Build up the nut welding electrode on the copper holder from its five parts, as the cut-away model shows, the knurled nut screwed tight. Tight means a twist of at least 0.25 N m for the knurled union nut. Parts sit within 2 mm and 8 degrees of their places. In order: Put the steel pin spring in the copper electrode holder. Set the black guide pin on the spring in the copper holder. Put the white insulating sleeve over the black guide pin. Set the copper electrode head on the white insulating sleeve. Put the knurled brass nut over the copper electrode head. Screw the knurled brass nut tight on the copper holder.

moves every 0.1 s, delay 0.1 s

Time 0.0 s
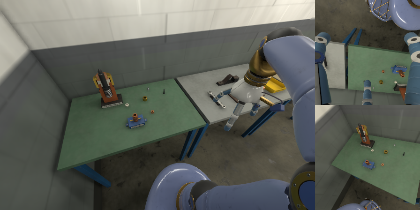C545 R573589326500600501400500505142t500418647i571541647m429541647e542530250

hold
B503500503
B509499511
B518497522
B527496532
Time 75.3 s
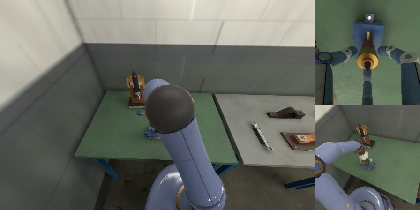C545 R499654356500600500541500591046t500469646i527515646m473516647e505543290

R500500500499448501500
R501499500499448500500
R500499500500449500500
R500500500500449500500
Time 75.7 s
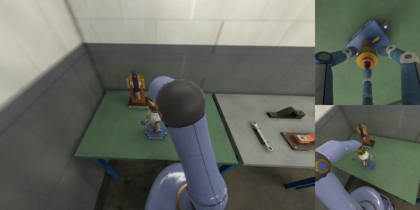C545 R499654356500600500464500593046t500469646i527515646m473516647e511541292

R500500500500448500500e507499503
R500500500500448500500
R500499500500448500500
R500499500499449500500
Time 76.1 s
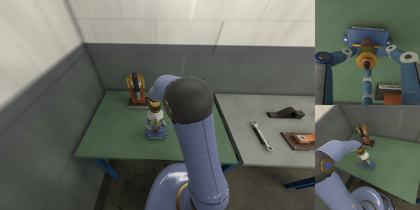C545 R499654356500600500408500540046t500469646i527515646m473516647e515541294

R500500500499449500500
R500500500500448501500
R501500500500448501500
R501500499500448500500t500502500i498499500m503499500
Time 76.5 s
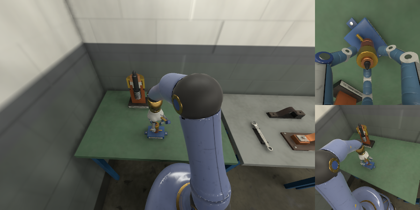C545 R498654356500600500407500463046t500469646i527515646m473516647e519540296

R500500500500448500500t500504500i496498500m505498500
R500499500500450500500m505497500e505500503
R500499500500460500500t500504500i496498500m504497500
R500500499500473500500t500504500i496498500m504497500
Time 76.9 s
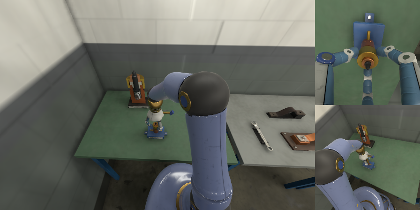C545 R498654356500600500458500409039t500473646i524514646m477513647e523540297

R500500500500496500500t500501500i501500500m505497500
R500500500500518500500t500503499i496497498m506498498
R500500500500537500500t500511496i486491494m515492493
R501500500500549500500t500515494i481489491m517489490
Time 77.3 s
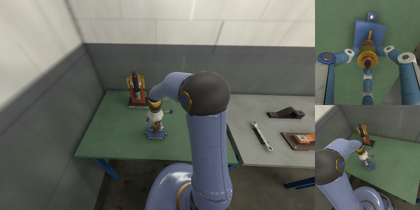C545 R498654356500600500454500411036t500474647i524513646m479513647e524540297

R501500500500553500500t500515494i480490491m517488490
R500500499500554500500t500516493i479489490m520487489
R500500499500554500500t500518492i477487488m522486487e488501495
R500500499500554500500t500519491i477486487m523486486
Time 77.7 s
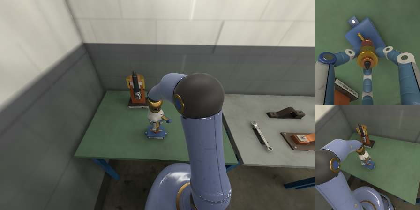C545 R498654356500600500404500472033t500475646i522513646m480512646e520540296

R500500499500554500500
R500500499500554500500m523486486
R500500499500554500500
R500500499500553500500
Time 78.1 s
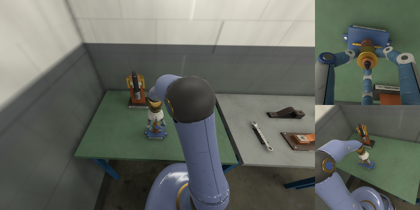C545 R499654356500600500414500551033t500475646i521513646m480512646e515541294

R500500499500553500500e486503495
R499500499500554500500
R499500499500554499500
R499500499500554500500
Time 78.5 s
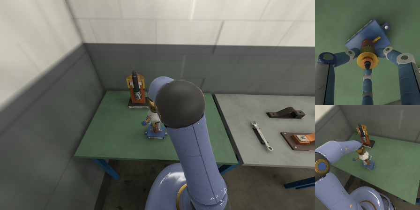C545 R499654356500600500479500598033t500475646i521513646m480512646e510542292

R499500499500554500500
R499500500500554500500
R499500500500553500500
R499500500500554500500e482506494
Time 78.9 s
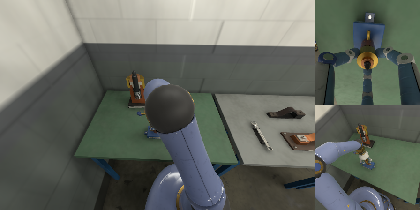C545 R499654356500600500557500582033t500475646i521513646m479512646e505543291

R499500500500554499500m523484486
R498500500500553499500
R499500500500554500500
R499500501500554500500
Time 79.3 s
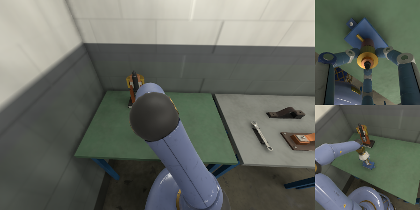C545 R499655356500600500599500515033t500475646i522513646m480512646e498546288

R499500501500554499500
R499500501500553499500e479513494
R500500501500543499500i473491487m518479486
R500500501500531500500i472496488m515474486
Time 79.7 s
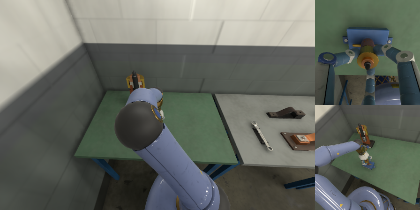C545 R499654356500600500581500441034t500476645i525505645m485519646e490550286

R500500501500517500500i470499488m513471486
Ri470501488m513469486
Ri471503488m513468485
R499500499500501500500i472504489m512467485
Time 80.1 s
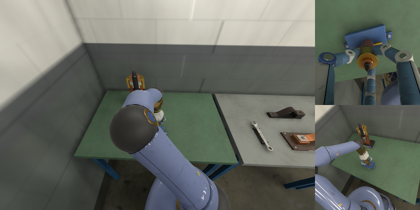C545 R499655356500600500567500426033t500475646i523505645m484519646e487552285

Rt500514494i478500492m512474489
Rt500505498i493500498m505493497
Rt500499500i501500500m500501500
Rt500499500i501501500m499500500
Rt500498500i500502500m497500500
R500500500t500498500i500502500m497499500
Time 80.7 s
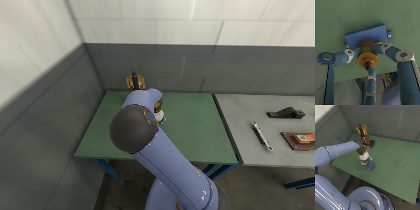C545 R499655356500600500567500425037t500474646i526504645m485522646e487552285

Rt500497500i501503500m496500500
Rt500498500i501503500
Rt500500499
Rt500501500
R500498500t500498500i502503500m495500500
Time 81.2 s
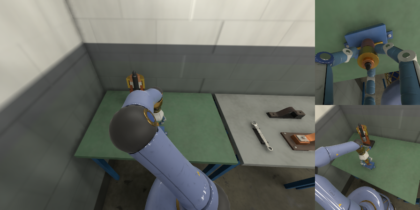C545 R499655356500600500567500425042t500471646i528508646m480522646e487552285

R500493500t500491501i506508501m489501501
R501486500t500486501i509511501m485502501
R501476500i508510501m488501501
R500468500m492500500
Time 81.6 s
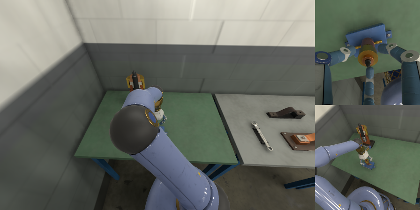C545 R499651356500600500566500425057t500463646i533514646m471522647e488551284

R500464500
R500464500i501502500
R501471500
R501479500i500501500
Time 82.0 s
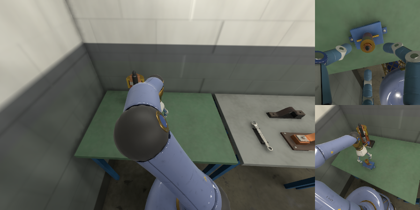C545 R498636356500600501567501425069t500457646i537521647m463522647e493546279

R500489500
Rm500499500
hold
hold
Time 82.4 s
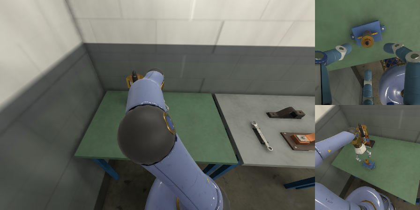C545 R499631356500600500567500425070t500457646i537521647m463522647e495544278

hold
hold
hold
hold
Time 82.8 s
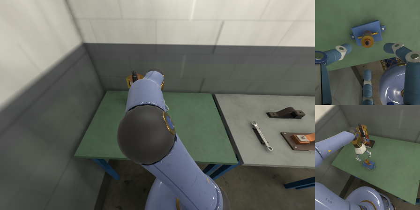C545 R499631356500600500567500425070t500457646i537521647m463521647e495544278

hold
hold
hold
hold
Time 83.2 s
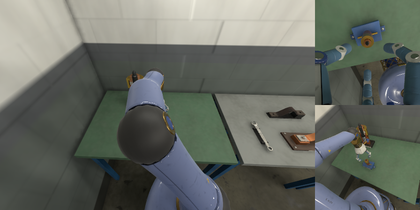C545 R499631356500600500567500425070t500457646i537521647m463521647e495544278

done
